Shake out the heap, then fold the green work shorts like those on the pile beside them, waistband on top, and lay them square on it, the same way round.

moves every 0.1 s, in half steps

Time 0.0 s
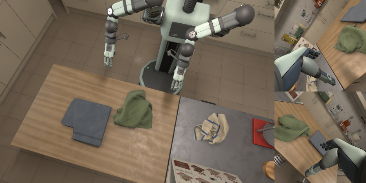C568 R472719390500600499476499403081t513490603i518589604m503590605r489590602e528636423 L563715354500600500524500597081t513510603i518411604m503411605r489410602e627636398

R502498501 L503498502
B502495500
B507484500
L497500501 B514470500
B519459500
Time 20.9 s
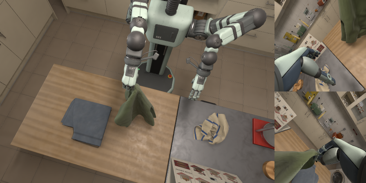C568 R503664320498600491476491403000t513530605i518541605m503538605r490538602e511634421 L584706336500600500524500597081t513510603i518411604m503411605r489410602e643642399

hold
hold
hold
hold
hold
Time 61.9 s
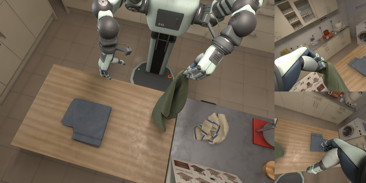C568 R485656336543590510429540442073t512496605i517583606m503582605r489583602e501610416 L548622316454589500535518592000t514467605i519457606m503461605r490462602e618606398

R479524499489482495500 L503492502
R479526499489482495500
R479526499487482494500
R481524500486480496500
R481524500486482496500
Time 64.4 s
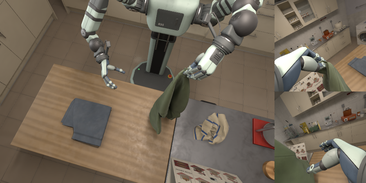C568 R487681338586532460457504410073t512496605i517583606m503582605r489583602e475617417 L548621316454589500535518592000t514467605i519457606m503461605r490462602e618606398

R511516509481502481500e443546494
R509514508484502483500e446542500
hold
hold
hold
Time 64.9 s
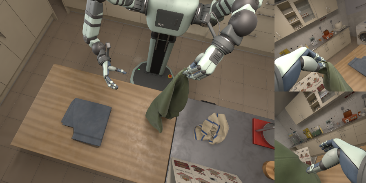C568 R488683339588520457456500410073t512496605i517583606m503582605r489583602e466624417 L548621316454589500535518592000t514467605i519457606m503461605r490462602e618606398

hold
hold
hold
R502498501
hold
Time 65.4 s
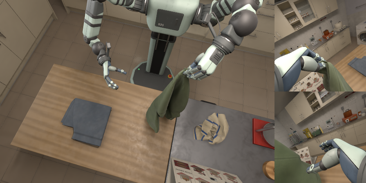C568 R488683339588520457456500410073t512496605i517583606m503582605r489583602e466624417 L548621316454589500535518592000t514467605i519457606m503461605r490462602e618606398

R503498502
hold
hold
hold
hold
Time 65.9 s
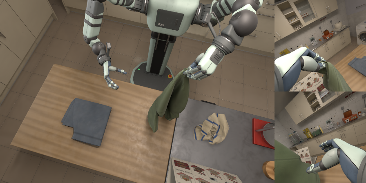C568 R489683339588520457456500410073t512496605i517583606m503582605r489583602e466624417 L548621316454589500535518592000t514467605i519457606m503461605r490462602e618606398

hold
hold
hold
hold
hold
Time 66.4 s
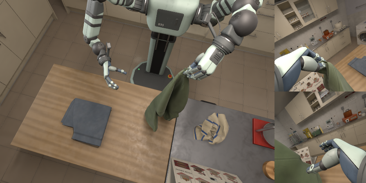C568 R489683339588520457456500410073t512496605i517583606m503582605r489583602e466624417 L548621316454589500535518592000t514467605i519457606m503461605r490462602e618606398

hold
hold
hold
hold
hold
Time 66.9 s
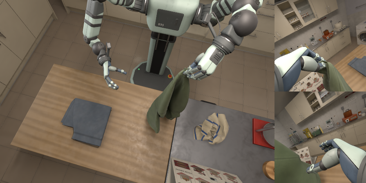C568 R489683339588520457456500410073t512496605i517583606m503582605r489583602e466624417 L548621316454589500535518592000t514467605i519457606m503461605r490462602e618606398

hold
hold
hold
hold
hold
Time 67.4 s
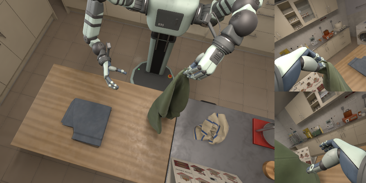C568 R489683339588520457456500410073t512496605i517583606m503582605r489583602e466624417 L548621316454589500535518592000t514467605i519457606m503461605r490462602e618606398

hold
hold
hold
hold
hold
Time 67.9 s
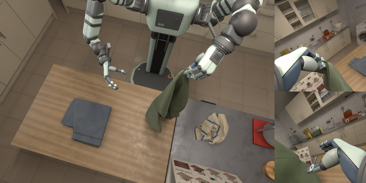C568 R489683339588520457456500410073t512496605i517583606m503582605r489583602e466624417 L548621316454589500535518592000t514467605i519457606m503461605r490462602e618606398

hold
hold
hold
hold
hold
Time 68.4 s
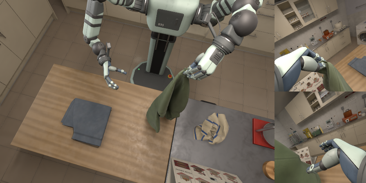C568 R489683339588520457456500410073t512496605i517583606m503582605r489583602e466624417 L548621316454589500535518592000t514467605i519457606m503461605r490462602e618606398

hold
hold
hold
hold
hold
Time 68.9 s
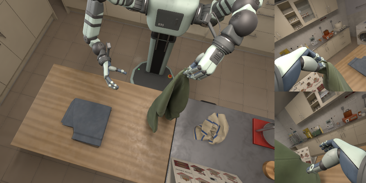C568 R489683339588520457456500410073t512496605i517583606m503582605r489583602e466624417 L548621316454589500535518592000t514467605i519457606m503461605r490462602e618606398

hold
hold
hold
hold
hold
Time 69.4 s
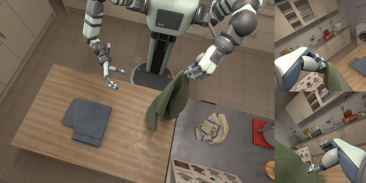C568 R489683339588520457456500410073t512496605i517583606m503582605r489583602e466624417 L548621316454589500535518592000t514467605i519457606m503461605r490462602e618606398

hold
hold
hold
hold
hold
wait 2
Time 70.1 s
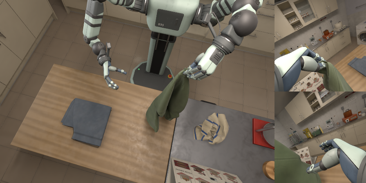C568 R489683339588520457456500410073t512496605i517583606m503582605r489583602e466624417 L548621316454589500535518592000t514467605i519457606m503461605r490462602e618606398

hold
hold
hold
hold
hold
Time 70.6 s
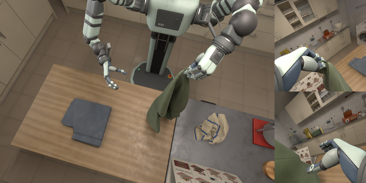C568 R489683339588520457456500410073t512496605i517583606m503582605r489583602e466624417 L548621316454589500535518592000t514467605i519457606m503461605r490462602e618606398

hold
hold
hold
hold
hold
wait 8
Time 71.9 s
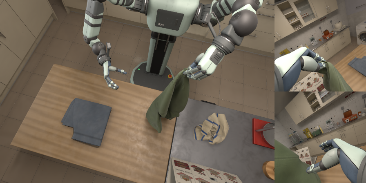C568 R489683339588520457456500410073t512496605i517583606m503582605r489583602e466624417 L548621316454589500535518592000t514467605i519457606m503461605r490462602e618606398

hold
hold
hold
hold
hold
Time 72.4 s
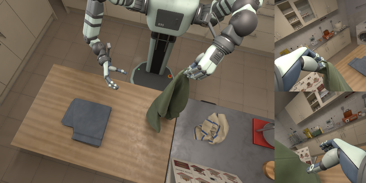C568 R489683339588520457456500410073t512496605i517583606m503582605r489583602e466624417 L548621316454589500535518592000t514467605i519457606m503461605r490462602e618606398

hold
hold
hold
hold
hold
